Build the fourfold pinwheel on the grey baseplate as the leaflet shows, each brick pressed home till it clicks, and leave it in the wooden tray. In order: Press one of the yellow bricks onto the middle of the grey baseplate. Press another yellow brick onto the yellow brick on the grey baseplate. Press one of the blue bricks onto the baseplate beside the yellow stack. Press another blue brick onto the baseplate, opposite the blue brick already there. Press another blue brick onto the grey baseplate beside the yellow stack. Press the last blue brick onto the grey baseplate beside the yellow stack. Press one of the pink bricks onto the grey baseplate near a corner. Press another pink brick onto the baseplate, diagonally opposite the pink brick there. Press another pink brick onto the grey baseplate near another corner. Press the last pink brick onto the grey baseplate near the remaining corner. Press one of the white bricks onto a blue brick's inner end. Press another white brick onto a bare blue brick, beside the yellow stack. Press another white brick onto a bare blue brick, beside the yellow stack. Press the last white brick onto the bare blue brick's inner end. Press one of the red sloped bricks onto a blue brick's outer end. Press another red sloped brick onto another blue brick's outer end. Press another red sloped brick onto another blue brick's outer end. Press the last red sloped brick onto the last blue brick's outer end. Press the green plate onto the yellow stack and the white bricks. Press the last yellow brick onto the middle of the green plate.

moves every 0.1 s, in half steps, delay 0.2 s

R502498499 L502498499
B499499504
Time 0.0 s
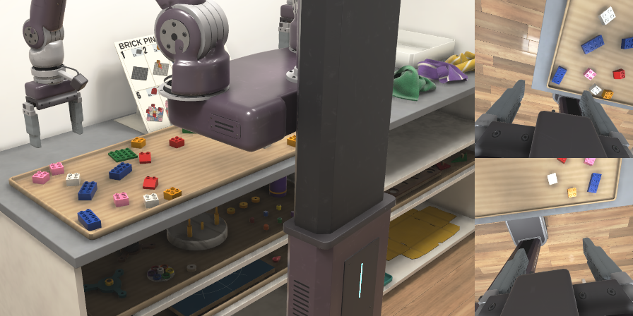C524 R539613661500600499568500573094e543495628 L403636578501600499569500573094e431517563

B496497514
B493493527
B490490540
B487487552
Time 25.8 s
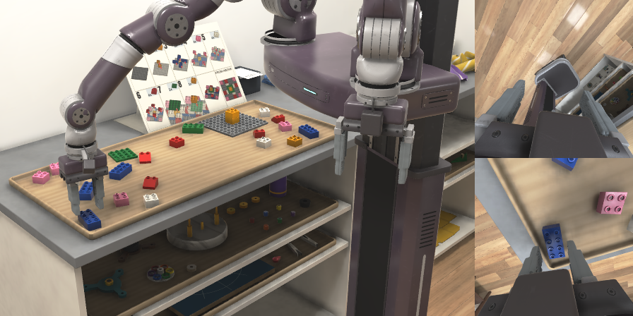C524 R416677575500600500584500554045e465577599 L556621498500600500406500535094e562498519

R503524505
R501518502
R501510502
hold
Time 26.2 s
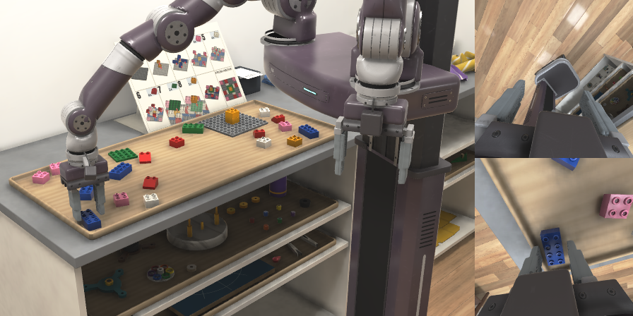C524 R416682576500600500584500554045e464580600 L556621498500600500406500535094e562498519

hold
R503498501500500500460
R503498501500500500460
R501498502500500500461
hold
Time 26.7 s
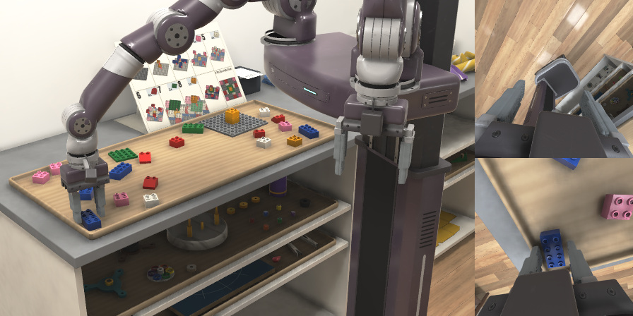C524 R416683576500600500584500554039e465582600 L556621498500600500406500535094e562498519

R501494502
R504474507
R510454518
R525446550500504500500
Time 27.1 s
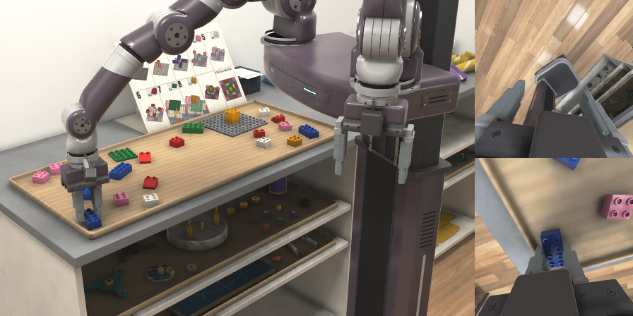C524 R416682576500600500584500554031e464582600 L556621498500600500406500535094e562498519

R543452582502510499500
R554468603502518499500
R559484611501524497500
R557494612501530497500
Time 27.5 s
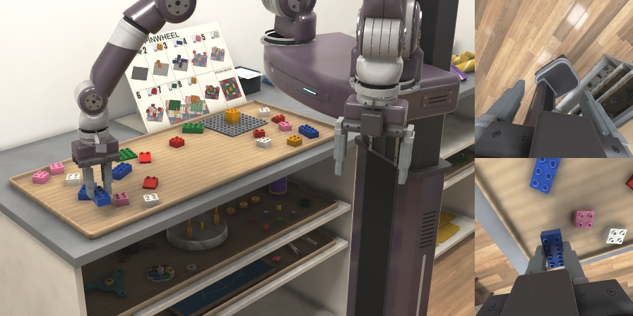C524 R422672588499600500587501550031e466566605 L556622498500600500406500535094e562498519

R557498612502534499500
R560500613502536499500
R560498613502536499500
R560498613502536499500
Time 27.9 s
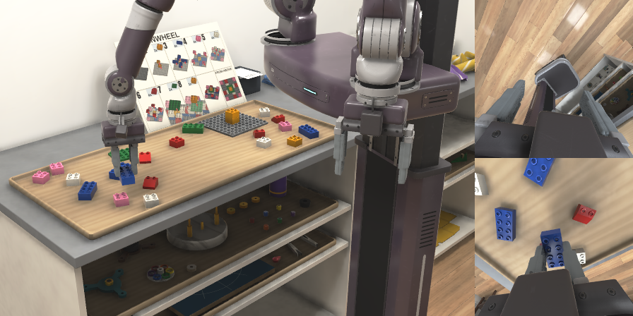C524 R434671612499600499596501529031e469555618 L556621498500600500406500535094e562498519

R560500613502536499500
R560500613502536499500
R560498613502536499500
R560498613502536499500
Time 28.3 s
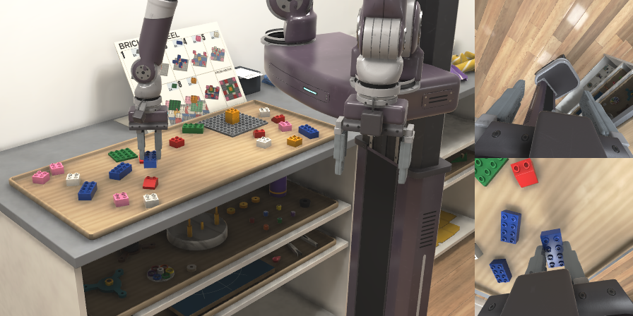C524 R446671636499600499600501503031e473550633 L556621498500600500406500535094e562498519

R560500613504536498500
R560500613504536498500
R560498613502536499500
R559498611501536497500
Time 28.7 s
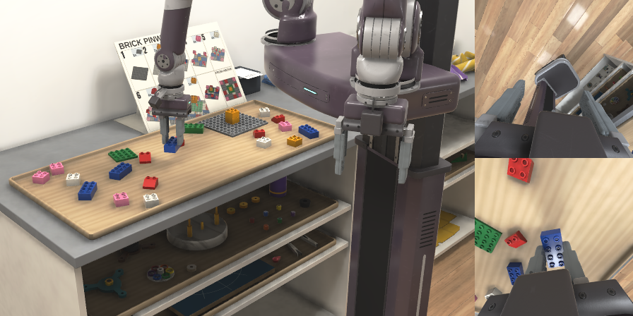C524 R459671660499600499597501476031e479548650 L556621498500600500406500535094e562498519

R562500612501536497500
R562500612504536498500
R560498613504536498500
R559498611502532499500
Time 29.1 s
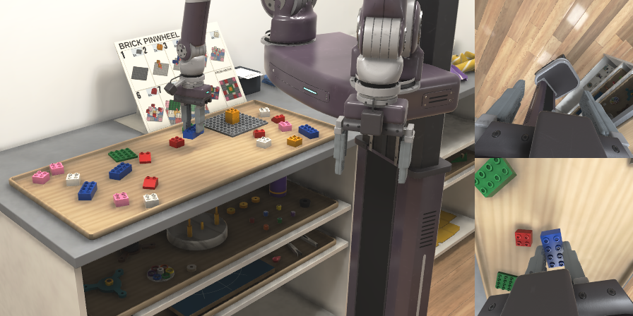C524 R471671684499600499587500451031e488548667 L556621498500600500406500535094e562498519

R558500610502526499500
R555504604504520498500
R552508595504514498500
R539514567
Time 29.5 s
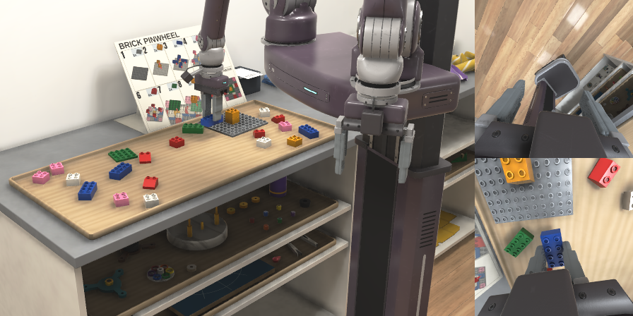C524 R483671707499600499575500434031e498551681 L556621499500600500406500535094e562498519

R522518540502502499500
R510512518
hold
hold
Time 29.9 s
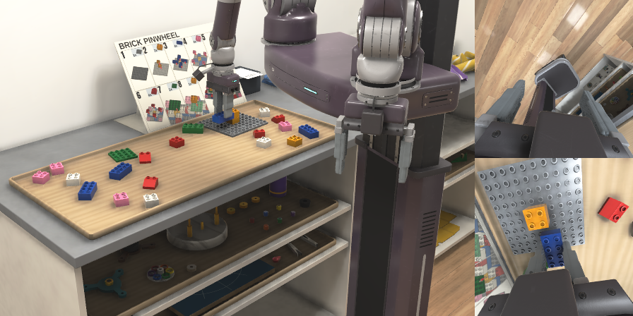C524 R489675720500600500572500430031e504557689 L556621499500600500406500535094e562498519

hold
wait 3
R499500498
hold
hold
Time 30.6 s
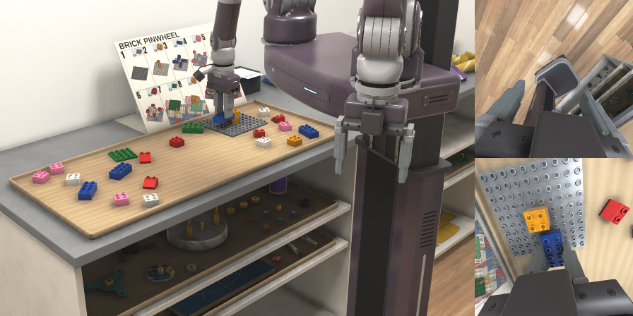C524 R489675720500600500572500430031e504557689 L556621499500600500406500535094e562498519

hold
R503506501
R506514503
R506516503
R504514503
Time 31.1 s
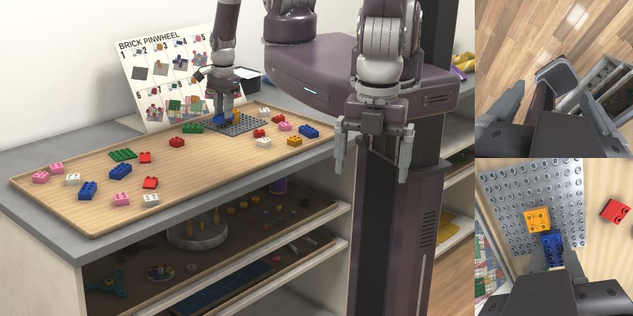C524 R489676721500600500572500430031e504558689 L556621499500600500406500535094e562498519

R501512502
R502510499
hold
R502500499
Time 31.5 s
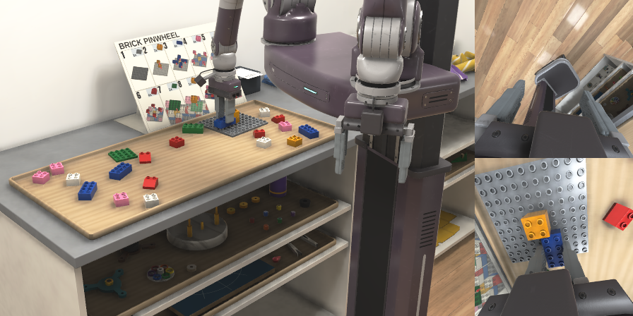C524 R490679721500600500572500430031e505562690 L556621499500600500406500535094e562498519

R500500500
R498502501
R499508498
R501514497500500500500
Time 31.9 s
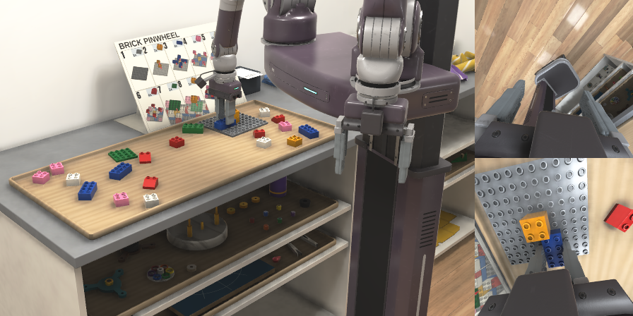C524 R490680722500600500572500430031e505562691 L556621499500600500406500535094e562498519

R501520497
R501526497
R501524497
R501520497
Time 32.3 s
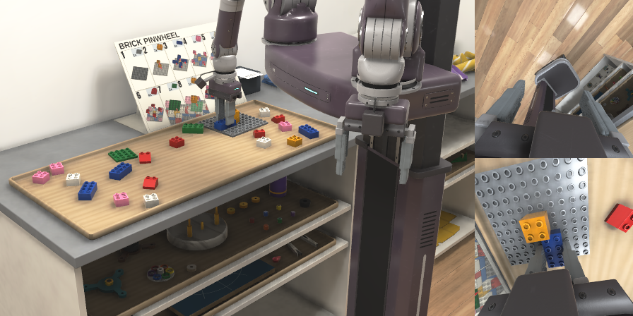C524 R490681722499600500571501430031e505564691 L557622498500600500406500535094e562498519

R501510497
R501500497
R501498497
hold
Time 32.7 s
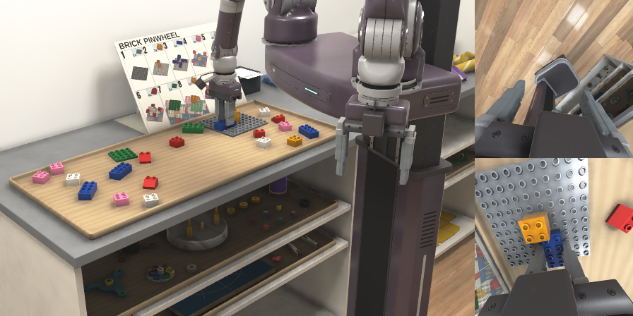C524 R490681722499600500571501430031e505564691 L556622498500600500406500535094e562498519

hold
R501498497500500500514
hold
hold
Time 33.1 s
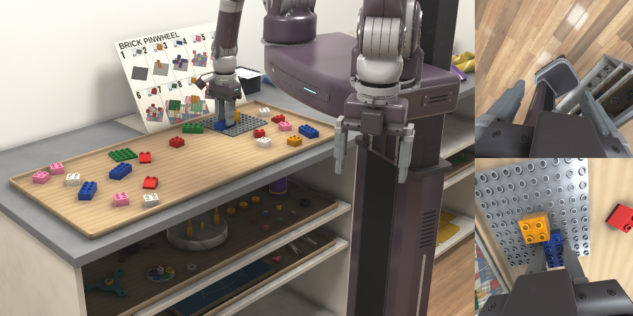C524 R490681721500600500572500430031e505563691 L556621499500600500406500535094e562498519

hold
R498496496
R492480489e499488485
R482464476
R459464447500496500500
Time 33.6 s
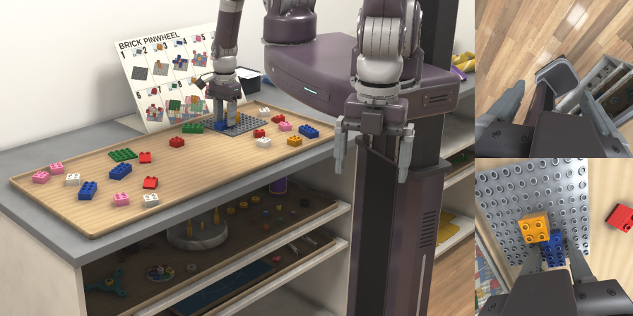C524 R490681721500600500571500430045e505563691 L556621499500600500406500535094e562498519

R440474419499492498500
R429486404499488498500
R425496402498482501500
R425498402498478501500
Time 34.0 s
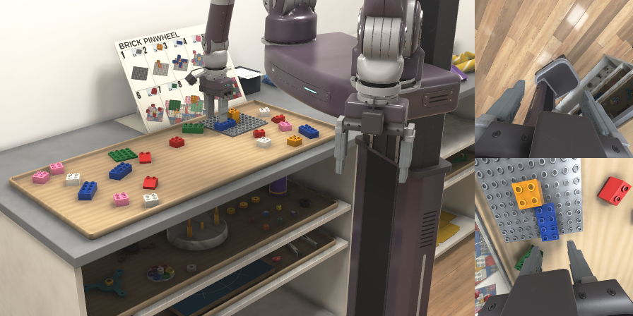C524 R482675711500600501573500432045e499556683 L556621499500600500406500535094e562498519

R425498402498478501500
R425500400498478501500
R425500400498476501500
R425500400498476501500
